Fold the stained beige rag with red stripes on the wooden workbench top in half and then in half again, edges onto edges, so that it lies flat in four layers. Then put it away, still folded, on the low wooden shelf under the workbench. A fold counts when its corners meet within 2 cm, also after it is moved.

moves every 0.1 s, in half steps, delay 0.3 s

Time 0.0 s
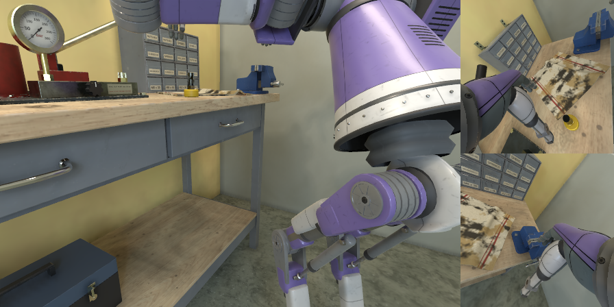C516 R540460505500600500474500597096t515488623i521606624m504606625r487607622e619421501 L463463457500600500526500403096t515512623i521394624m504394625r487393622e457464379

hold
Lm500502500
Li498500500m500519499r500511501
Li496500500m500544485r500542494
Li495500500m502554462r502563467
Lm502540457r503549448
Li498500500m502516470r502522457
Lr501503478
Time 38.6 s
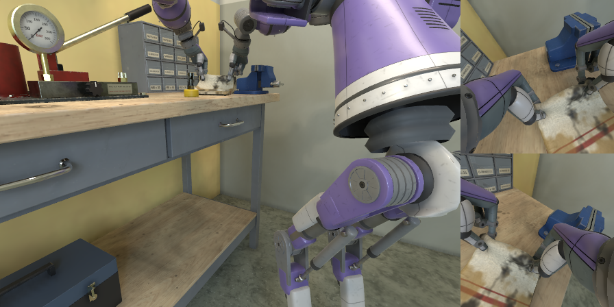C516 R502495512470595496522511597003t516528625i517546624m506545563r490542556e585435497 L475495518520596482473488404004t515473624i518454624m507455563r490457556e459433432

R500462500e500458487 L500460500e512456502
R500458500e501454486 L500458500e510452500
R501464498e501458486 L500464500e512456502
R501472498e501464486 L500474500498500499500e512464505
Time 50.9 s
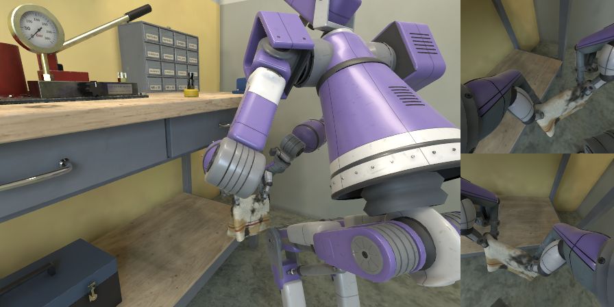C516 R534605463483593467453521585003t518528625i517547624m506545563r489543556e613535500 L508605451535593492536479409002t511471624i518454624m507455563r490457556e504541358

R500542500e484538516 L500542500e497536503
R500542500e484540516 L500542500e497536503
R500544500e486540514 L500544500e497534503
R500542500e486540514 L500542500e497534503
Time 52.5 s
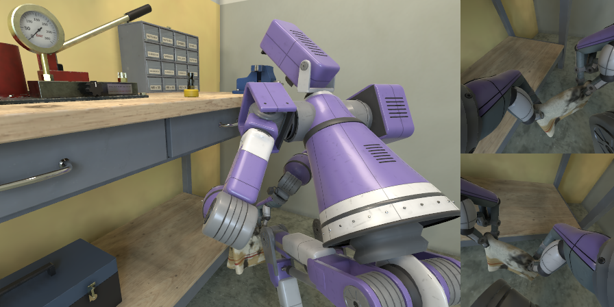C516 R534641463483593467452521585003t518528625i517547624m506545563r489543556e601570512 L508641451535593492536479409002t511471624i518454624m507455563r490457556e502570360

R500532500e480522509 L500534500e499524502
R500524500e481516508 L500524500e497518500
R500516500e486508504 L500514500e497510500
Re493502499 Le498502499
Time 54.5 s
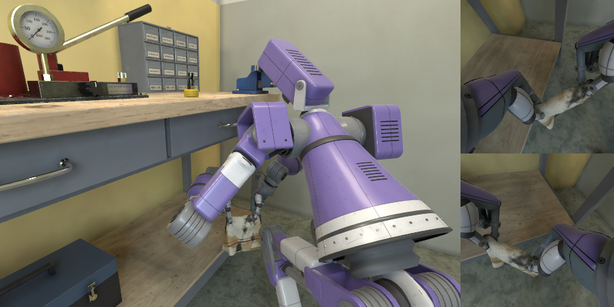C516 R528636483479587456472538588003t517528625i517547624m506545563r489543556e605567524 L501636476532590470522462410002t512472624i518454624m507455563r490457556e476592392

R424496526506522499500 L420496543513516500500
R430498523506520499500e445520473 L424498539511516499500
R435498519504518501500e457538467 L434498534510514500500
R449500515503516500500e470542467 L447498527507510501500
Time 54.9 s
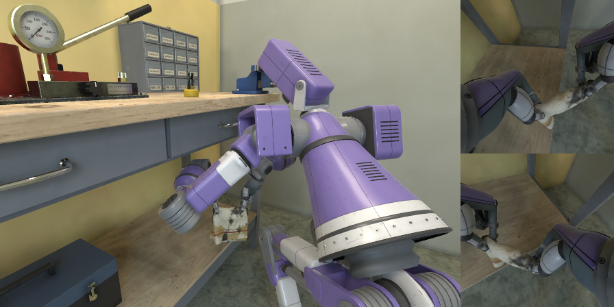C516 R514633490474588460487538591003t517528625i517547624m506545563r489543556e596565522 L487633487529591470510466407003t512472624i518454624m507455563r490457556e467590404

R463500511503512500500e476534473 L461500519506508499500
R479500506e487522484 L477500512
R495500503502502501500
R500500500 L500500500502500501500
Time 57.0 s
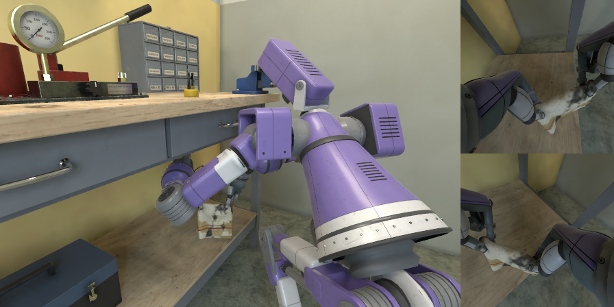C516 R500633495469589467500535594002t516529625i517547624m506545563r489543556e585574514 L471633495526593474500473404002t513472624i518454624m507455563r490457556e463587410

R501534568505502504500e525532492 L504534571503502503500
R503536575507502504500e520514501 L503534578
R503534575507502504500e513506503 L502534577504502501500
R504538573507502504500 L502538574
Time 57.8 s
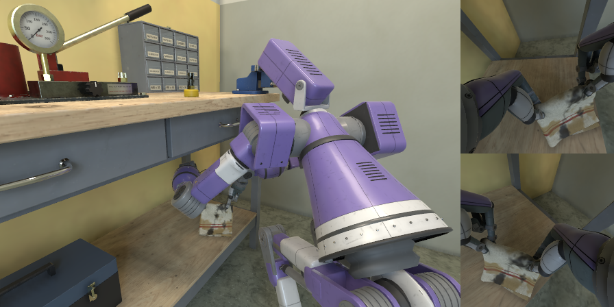C516 R501646520466590473501530596002t516529625i517547624m506545563r489543556e591581512 L472646520525594475498475403002t513472624i518454624m507455563r490457556e469595433

R503558559505502504500 L501558558506502502500
R502554554506502502500 L500552554507502501500
R502546548506502502500 L501546550
R500536541 L501538542504500501500
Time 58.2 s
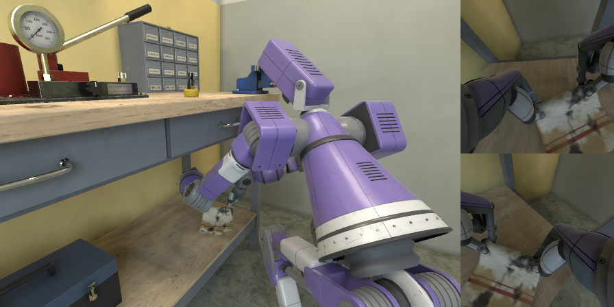C516 R501658533464590476502526596002t516529625i517547624m506545563r489543556e589584510 L473658533524595479498479402002t513472624i518454624m507455563r490457556e476598447

R502528533503500503500 L502528533
R500514518 L499514517
hold
L499500502502500501500
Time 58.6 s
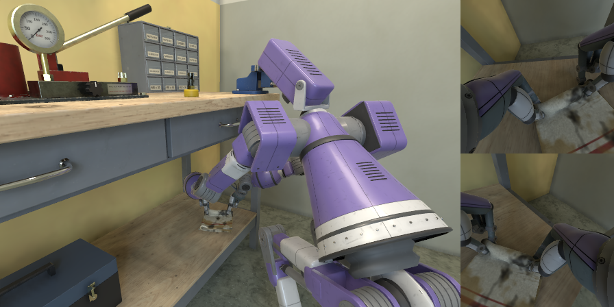C516 R501667543462590479502524597002t516529625i517547624m506545563r489543556e583586505 L473667543524595481497481402002t513471624i518453624m507455563r490457556e482597461

L500500500
R500500500501502498500
hold
R500500500500500500500t502531488i505474485m500500501 Lt505470489i505525486m500500501r500500501
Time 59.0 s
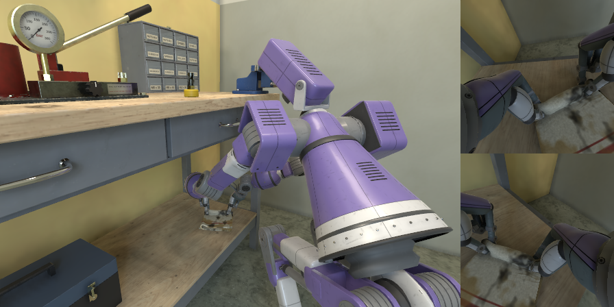C516 R501668545462590479502523597002t516529625i517547624m506545563r489543556e582586504 L473668545524596482498482402002t513471624i518453624m507455563r490457556e484595464

R499498502t501516495i502493496m500499505r501499504 Lt504484495i501505496m500501505r500502504
Rt499499499i498516501m500498508r501497507 L500498503t502501500i498483502m500502508r500501505
R499496504t499493500i498522502m500500506r500499506 L501496506t503507500i498478502m500500506r500503507
R501494508t499490500i497523500m500500506r500499506 L501494508t503510501i498477500m500500503r500502507
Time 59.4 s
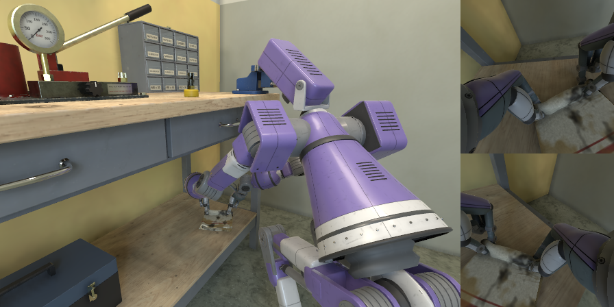C516 R501668545462590480502523597002t516529625i518549625m506544565r490543557e581586503 L473668545524596482498482402002t513471624i517452624m507456565r490457557e484596464

R501492508i498514499m500499503 L499492507m500500502r500501505
R499488507t500497500i499504499m500500502 L499488507t500502500i500495499m499500502
R499482504i500499500m500500501 L501484506i500501500m499500503
R500476503503500500500t500501500 L500476503503498500500
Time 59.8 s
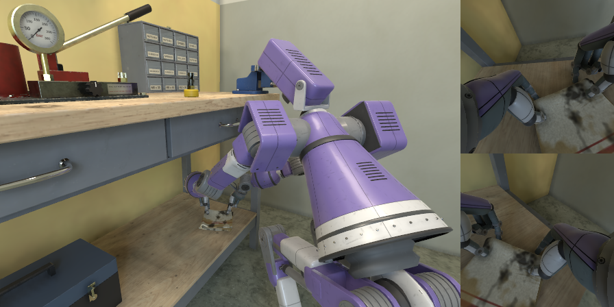C516 R501667546462590480502523597020t515523624i515572626m506544572r490540564e581586504 L473667546524596482498482402020t515478625i515429625m507456571r490460565e484595465

R502468501510500500500 L500468500506498499500
R510460488514498499500i500499500 L501462486507498501500
R529456464513496497500 L510458459506496499500
R547460443507496498500 L516462433504494498500
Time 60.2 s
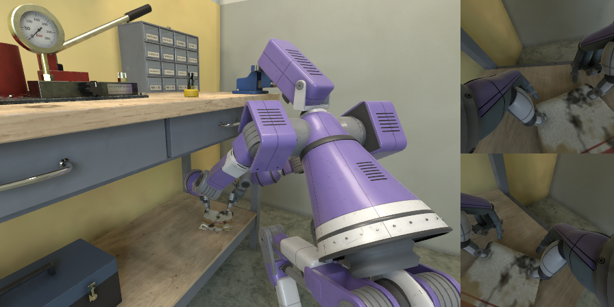C516 R501663547462591481502521598022t515521624i515573625m506543574r490540566e583584506 L473663547524596484498484401022t515478624i515427625m506457574r490460566e483595465

R556472432501494498500 L522472420500494497500
R561482426497492497500 L524482414497494497500
R563484423494492498500 L524484411494494498500
R562486424494492498500 L521484414494494498500
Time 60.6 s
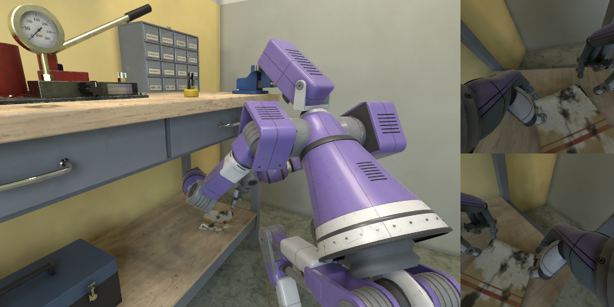C516 R508654539463592488500513599021t515522624i515572625m506543574r490540566e595583513 L475655537524596488501488401022t515478624i515427625m506457574r490460566e478599450

R563486423494492498500 L523484413494492498500
R559484425495492496500 L521486414495492496500
R562484421495492496500 L521486411495494496500
R560486427494492498500 L522486417496494499500
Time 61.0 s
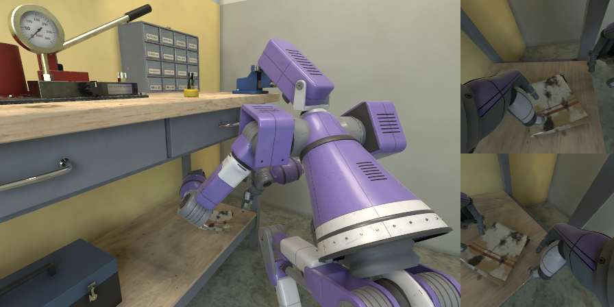C516 R521651522465592484495515599021t515522624i515572625m506543574r490540566e610583516 L480651519525596487506484401022t515478624i515427625m506457574r490460566e474601430

R555488434494492498500 L521486424496494499500
R547490443 L518488434496494499500
R534492455497496497500 L512490450
R524494471 L507494467498498499500
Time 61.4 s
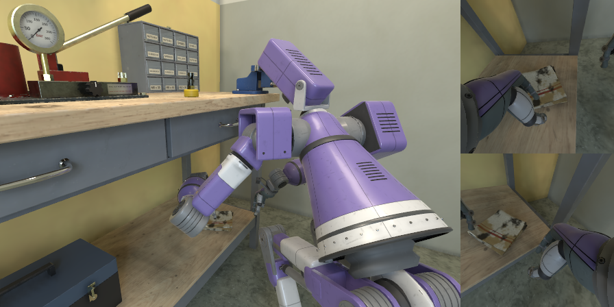C516 R534647507467592479490519598021t515522624i515572625m506543574r490540566e621584516 L485648501527595485511482402022t515478624i515427625m506457574r490460566e473598411

L503498484
L503500497498500499500
hold
hold
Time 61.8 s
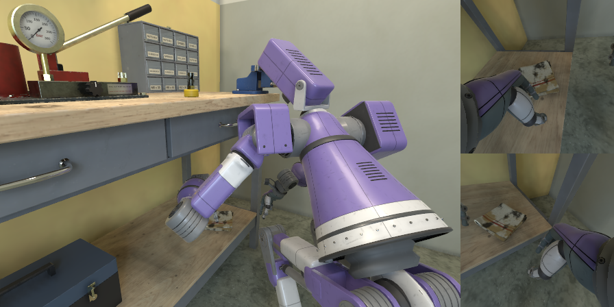C516 R541645498469592477488520597021t515522624i515572625m506543574r490540566e627585515 L487646491528595485514481403022t515478624i515427625m506457574r490460566e473594400

R500500500
hold
hold
hold
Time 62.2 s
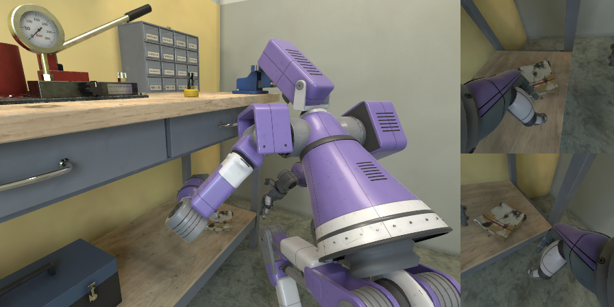C516 R541645498469592477488520597021t515522624i515572625m506543574r490540566e627585515 L488646491528595484514480403022t515478624i515427625m506457574r490460566e473594400

hold
hold
hold
hold
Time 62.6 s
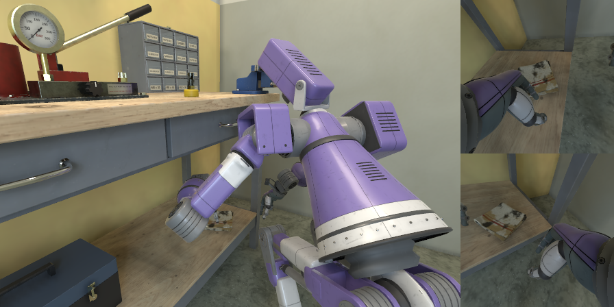C516 R541645498469592477488520597021t515522624i515572625m506543574r490540566e627585515 L488646491528595484514480403022t515478624i515427625m506457574r490460566e473594400

hold
hold
hold
hold
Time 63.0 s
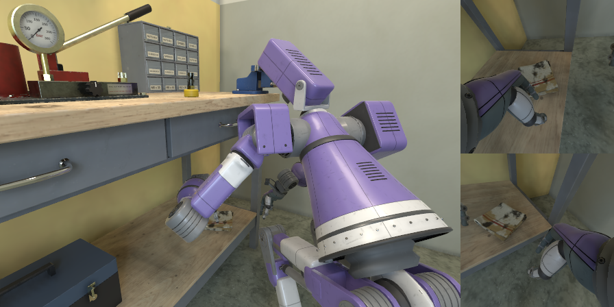C516 R541645498469592477488520597021t515522624i515572625m506543574r490540566e627585515 L488646491528595484514480403022t515478624i515427625m506457574r490460566e473594400

done
